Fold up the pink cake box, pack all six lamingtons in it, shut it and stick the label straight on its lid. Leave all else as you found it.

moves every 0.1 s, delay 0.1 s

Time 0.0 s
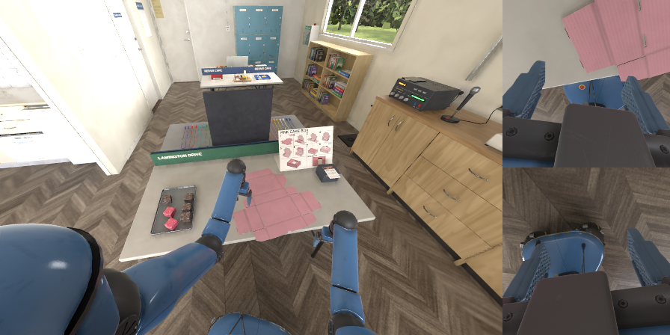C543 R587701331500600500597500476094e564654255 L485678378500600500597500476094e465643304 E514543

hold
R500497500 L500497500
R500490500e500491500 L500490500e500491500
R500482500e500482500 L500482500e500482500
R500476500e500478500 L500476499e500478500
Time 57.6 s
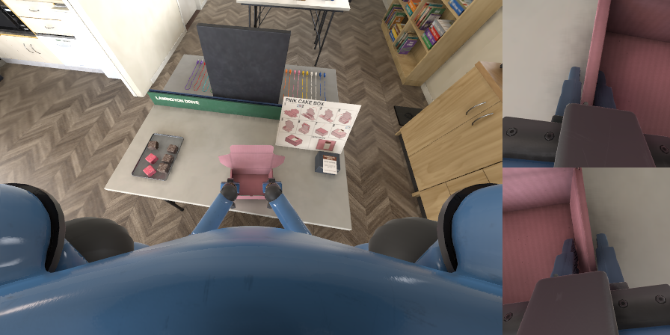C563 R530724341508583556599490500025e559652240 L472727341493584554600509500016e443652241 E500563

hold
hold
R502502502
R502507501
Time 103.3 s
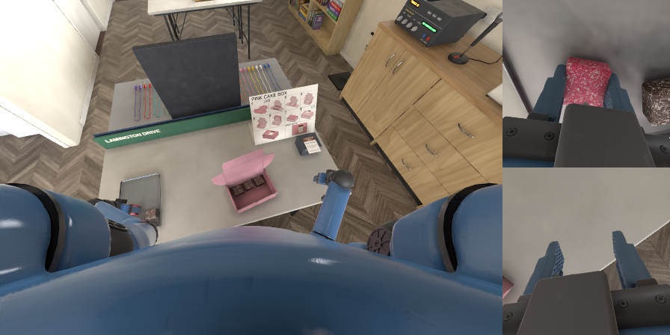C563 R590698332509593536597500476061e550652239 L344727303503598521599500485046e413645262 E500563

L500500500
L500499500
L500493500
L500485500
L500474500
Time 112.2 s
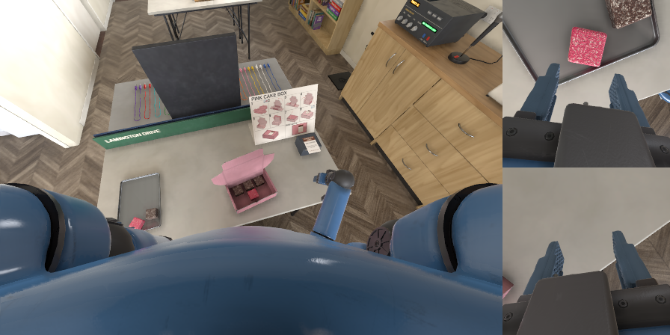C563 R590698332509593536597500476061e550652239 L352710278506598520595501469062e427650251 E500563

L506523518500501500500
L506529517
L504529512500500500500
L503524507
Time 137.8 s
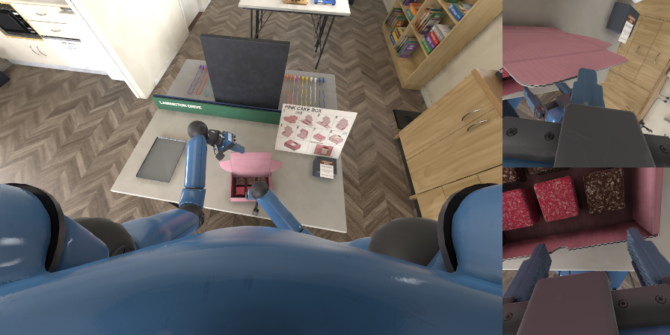C563 R509724319500599517600500500094e556652245 L492669358570571507571430500000e448648276 E500563

hold
R500510499 L500508496500498500500
L500510489503496500500
L500513483506493501500
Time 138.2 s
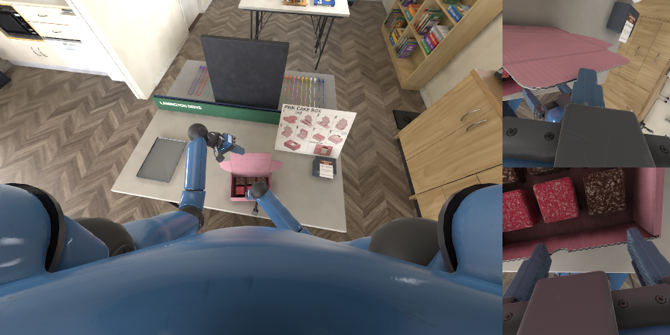C563 R509724320500598518600500500094e555652247 L491670358571570509570429500000e447648275 E500563

L501517480508490501500
L501521480509488501500
L501525483509488502500
L501527488508489502500
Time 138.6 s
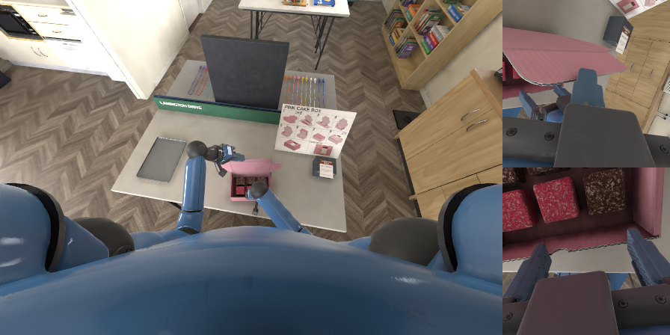C562 R509724320500598519600500500094e555652247 L491671350570567525570428499000e447652256 E500563

L501524491508490501500
L500521493506493500500
L500520495
L501521498497502500500
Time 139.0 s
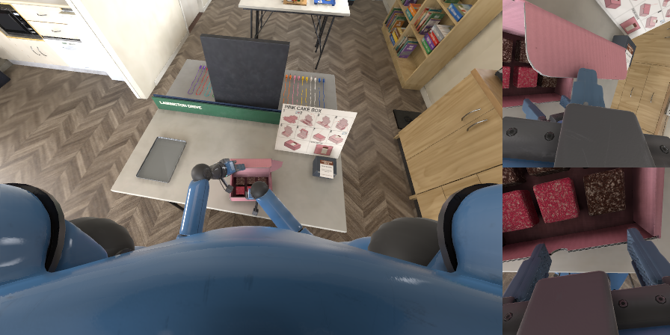C563 R509724319500598518600500500094e556652246 L492681343563563545571429500000e445652238 E500563

L503521501491508500500
L503520506488512500500
L501518510487513500500
L499516512486513500500
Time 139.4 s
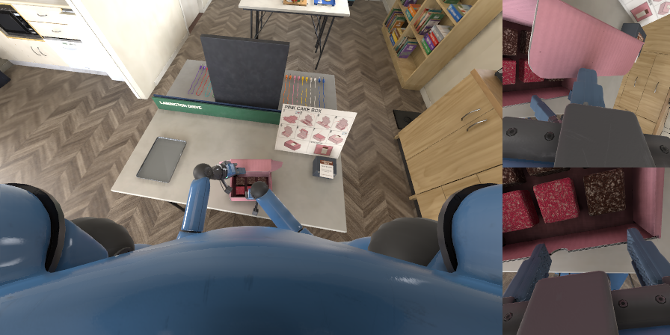C563 R509724320500598518600500500094e556652246 L492689342567567532571429500000e446652244 E500563

R500510499 L499515513486513500500
L499505507489511500500
L499490495492508501500
L498479494495505501500
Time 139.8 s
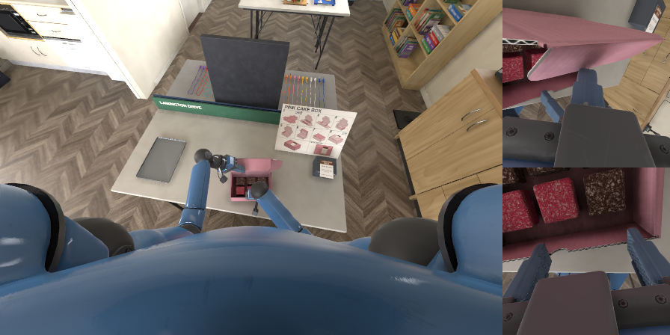C563 R509724319500598518600500500094e556652246 L492694346571570509570429500000e447651262 E500563

L496474505
L492473514
L488474516
L486475515
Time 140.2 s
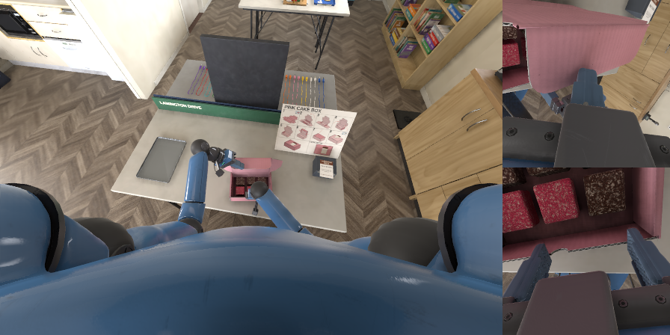C563 R509724320500598518600500500094e555652246 L490683347570571501571430500000e447650267 E500563

L485475515
L478483515
L465497517
L455507519
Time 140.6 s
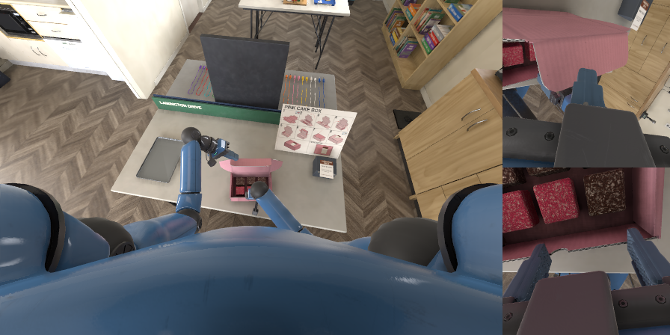C563 R509724319500598518600500500094e555652246 L484674352570571501571430500000e445648274 E500563

L453511519501502500500
L458516516505505500500
L466522512509508501500
L476526508511511502500
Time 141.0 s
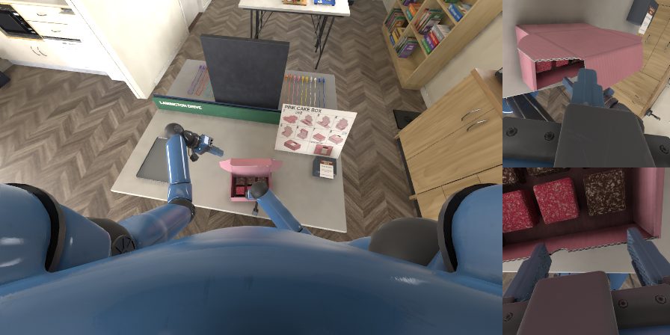C563 R509724319500598518600500500094e556652246 L463677360571571500571429495000e439645282 E500563

L483527505512512502500
L488528503512513502500
L491529502512513502500
L492529502512512502500
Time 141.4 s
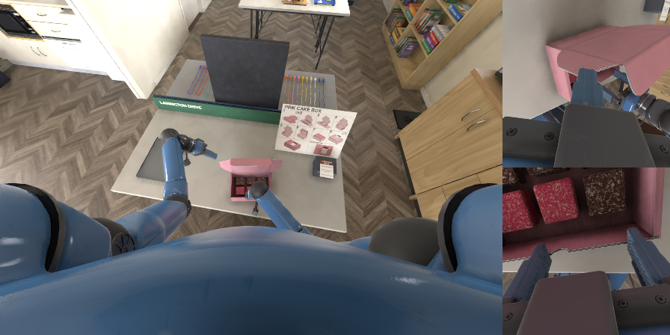C563 R509724319500598518600500500094e556652246 L455688362570572500569433473000e436644285 E500563

L493530501512512502500
L496534500512513502500
L501540499511512502500
L507541499509509502500
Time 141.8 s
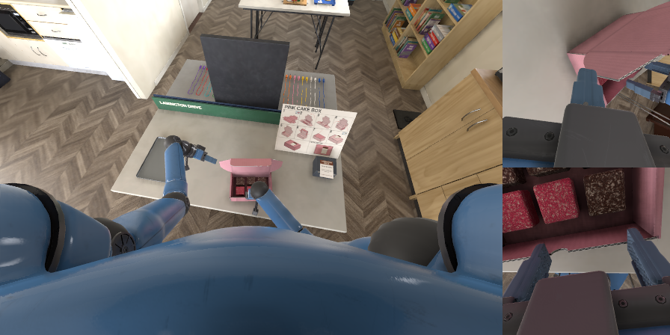C563 R509724319500598518600500500094e556652246 L452701362568573500563442449000e435643287 E500563

L512537498
L511526498501501501500
L505512500
hold
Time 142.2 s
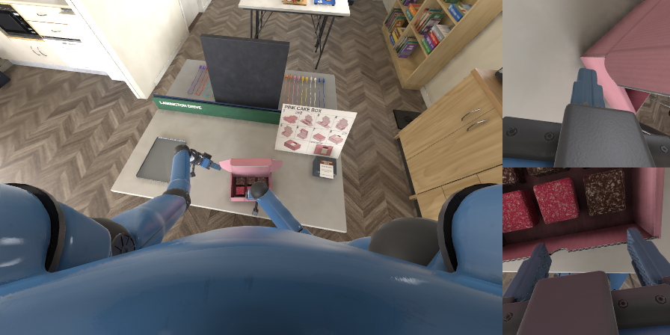C563 R509724319500598518600500500094e556652246 L456718360567574500557449436000e435641290 E500563

L500500501500500500500
hold
hold
L499501502
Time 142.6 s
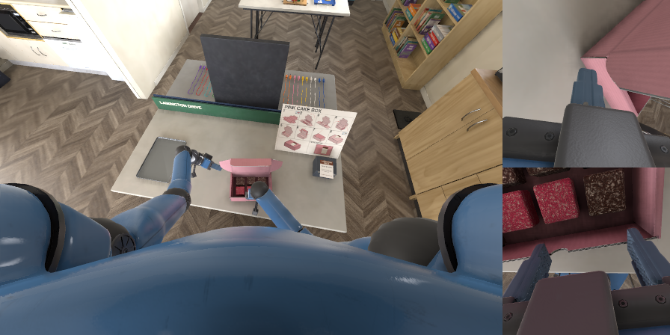C563 R509724320500598518600500500094e556652246 L457719360567575501558449436000e436641290 E500563

L499501503
L499501503
hold
hold
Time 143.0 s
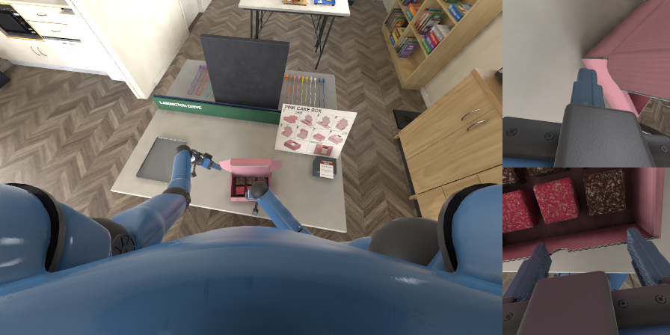C563 R509724319500598518600500500094e556652246 L457719361567575501558449436000e435641291 E500563

L509500502
L517499502
L515499499
L510499496
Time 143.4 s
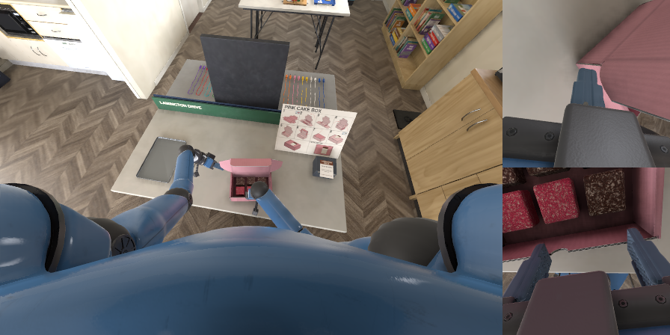C563 R509724319500598518600500500094e556652246 L461718361567575500558449436000e437641290 E500563

L506500488498496500500
L505500481496492499500
L509501479495489499500
L514500481495487499500
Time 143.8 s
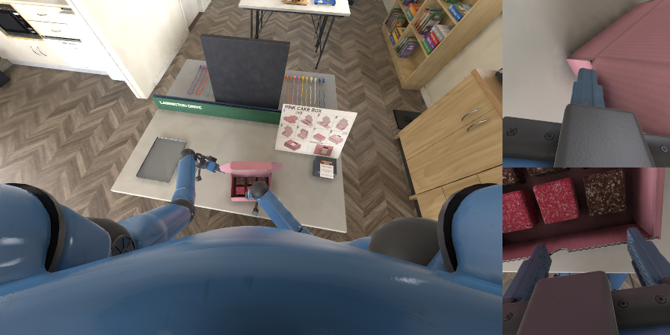C563 R509724319500598518600500500094e556652246 L464718355566575504563447443000e440646281 E500563

L517499486495485498500
L517499492496484497500
L515498495496484497500
L514497497496484497500
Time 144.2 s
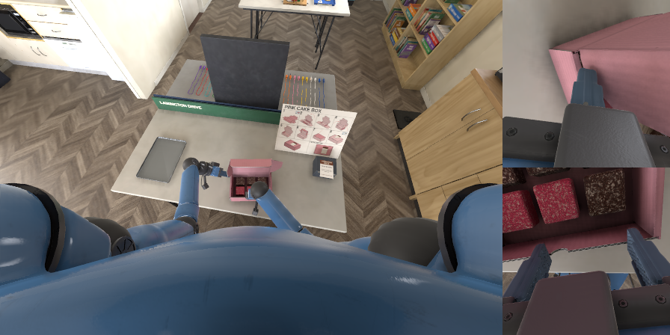C563 R509724319500598518600500500094e556652246 L470718349566574514573443462000e443650267 E500563

L516498499497485495500
L517499502498485494500
L518499506498485493500
L518498511497486492500
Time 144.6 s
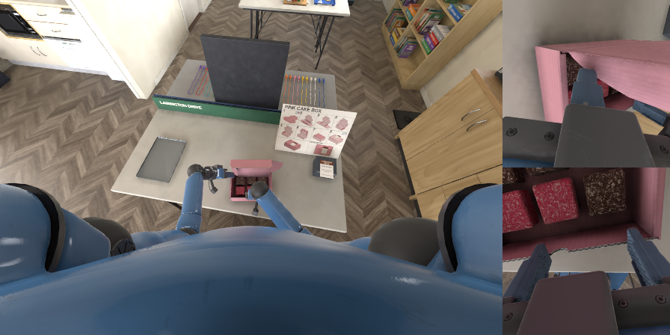C563 R509724319500598518600500500094e556652246 L476717349565571527576437482000e446652258 E500563

L516499518497486492500
L513499522497487493500
L508499515498492495500
L502500507500497498500
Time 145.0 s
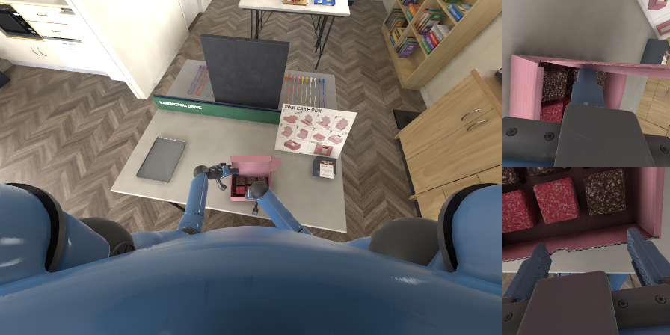C563 R509724320500598518600500500094e556652246 L482716355566566536571429498000e446652259 E500563

hold
hold
L494501492
L489501480
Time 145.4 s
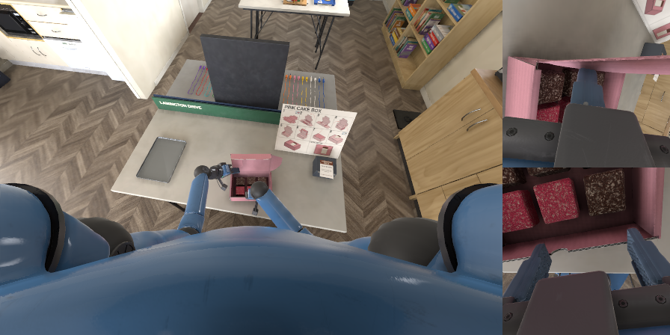C563 R509724320500598518600500500094e555652246 L482716356566565538570428500000e446652259 E500563

L485501470
R500508498 L483500466500500501516
R500496499 L490495470498501507500
R503483500499499501488 L498489476496502514531
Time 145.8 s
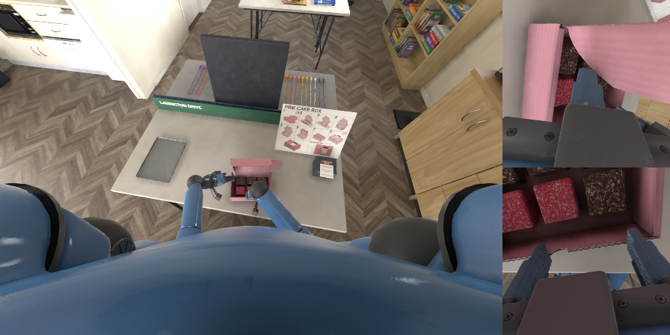C563 R509724319500598518600500500094e556652246 L477716344566565538570429500000e447652246 E500563

R518477503501495505500 L503487478495502517500
R534481503501490509476 L506490478495502518540
R542485504501488510500 L510496480496502518539
R542486507502488511469 L514501482496502517540
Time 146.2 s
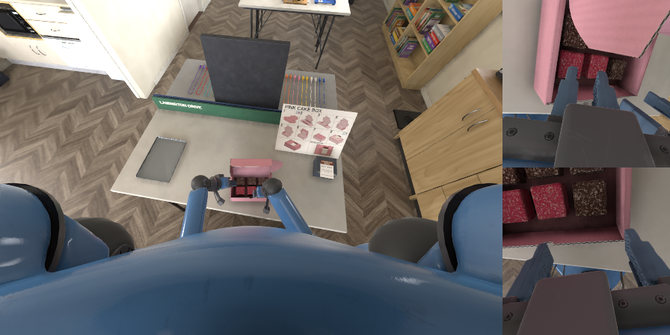C563 R519716320489598518599509510081e559652238 L478711331546583531587451502029e446651235 E500563

R539489514502488511500 L516507485496502516500
R537492521502488510486 L518511487496502517527
R535495526502488510500 L519513487495502517500
R534496529501488510488 L520513487495502517518
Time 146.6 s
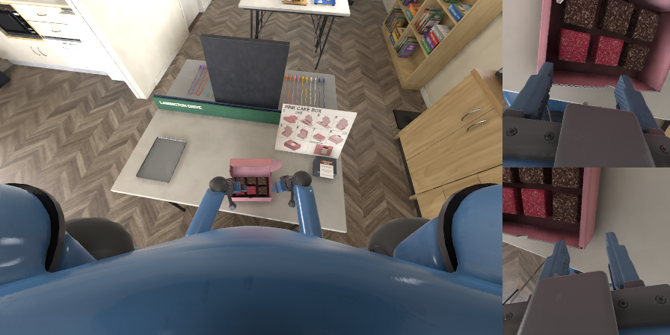C563 R536711327469594517592525528045e555652236 L485714325523594524597475502078e443651236 E500563

R534497529501488509500 L521512487495502517500
R531498529502488510487 L520511487496502516500
R520503530502488510500 L512506492497501509500
R509508532502488510488
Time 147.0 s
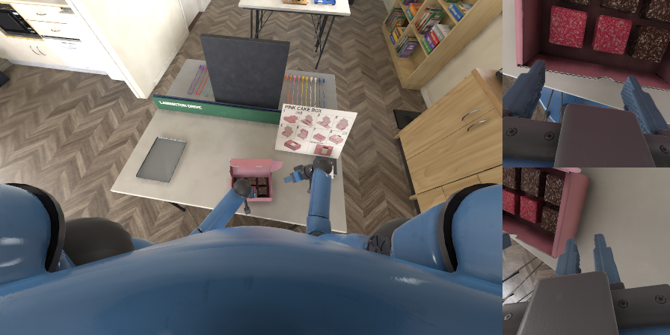C563 R550710340452587512580539545021e556652253 L493719319500598518600500500094e444652245 E500563

R497512534502488510500 L499500499500500500500
R488515535501489509492
R487516530501490508500
R490514525501492507500
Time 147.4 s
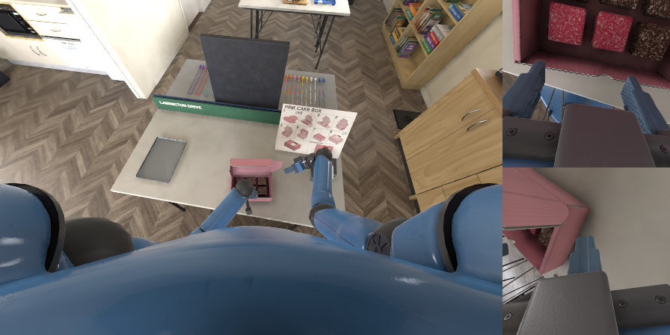C563 R548716355438578503564549560000e563647277 L494719319499598518600501500094e445652246 E500563

R493510517501495505500
R497504507
R499501500500499500500
hold
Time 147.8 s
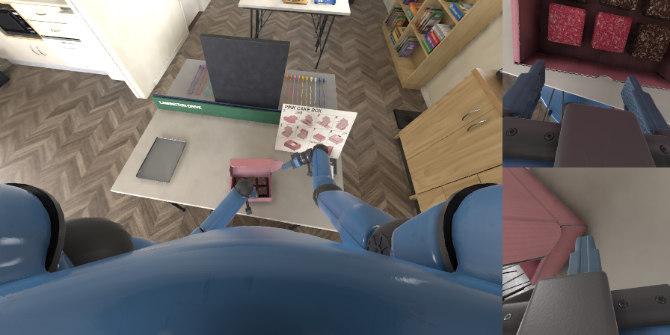C563 R546719361433574500557552564000e566639292 L494719318500598518600500500094e445652245 E500563

hold
hold
R500501500
L501500500
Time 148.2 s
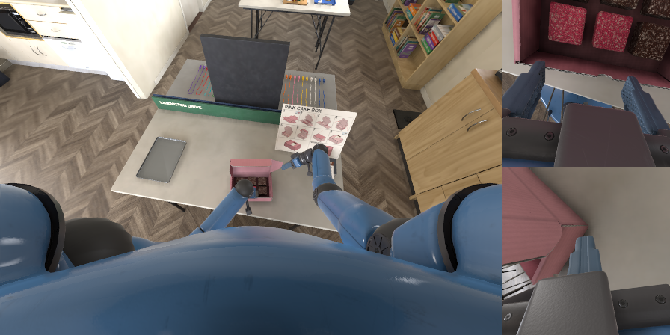C563 R546719361433574500556551565000e567639293 L494719319500598518600500500094e445652246 E500563

R500501499 L501500499
R500500499
hold
hold
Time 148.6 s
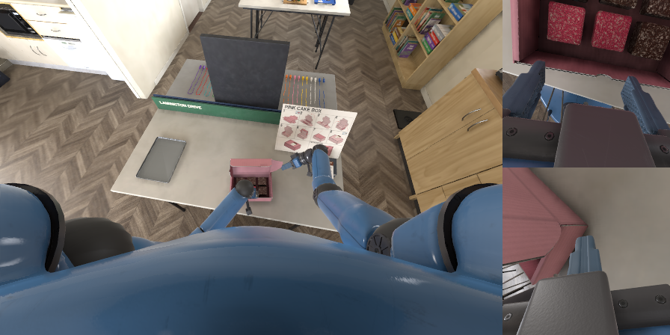C563 R546719361433574500556552564000e567639292 L494719319500598518600500500094e445652246 E500563

R491499499 L499509499
R483498498 L499517499
R484498496 L500517500
R490498494500501500500 L500513500
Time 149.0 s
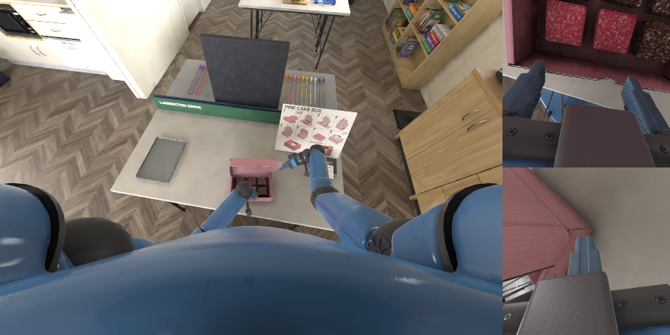C563 R541719360433574500557551564000e565640290 L494724318499598518600501500094e445652246 E500563

R493499486498504500500 L500509498
R495500480496508500500 L499509498
R493501480495511501500
R488500483495514502500
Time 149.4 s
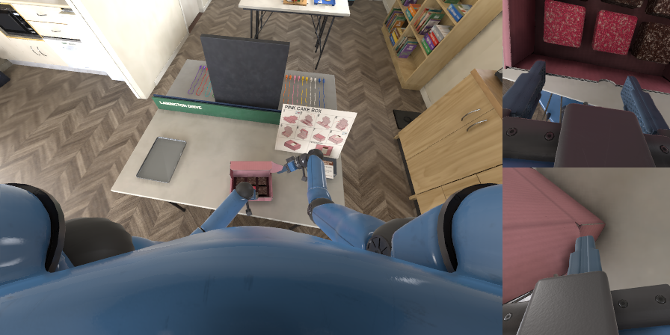C563 R538718354434575503562553557000e562645282 L494724319500598519600500500093e445652247 E500563

R484499487495515502500
R483498491496515502500
R484497495496515502500
R485497497497516503500
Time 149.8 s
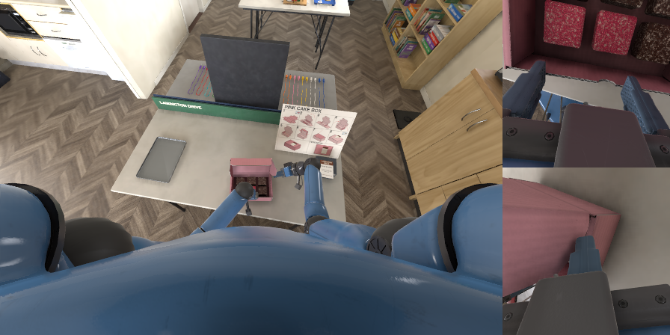C563 R533718349434574513572558538000e558650268 L494724319500598519600500500093e446652247 E500563

R485497500497516505500
R484498503497515506500
R483498507498515507500
R482498511498515507500
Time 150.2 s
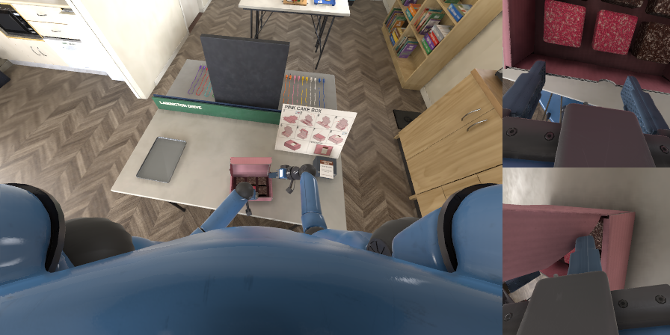C563 R526717349434570526575564518000e556652259 L494724319500598519600500500093e445652247 E500563

R484497518497514508500
R487498522497513508500
R493499516499508505500
hold
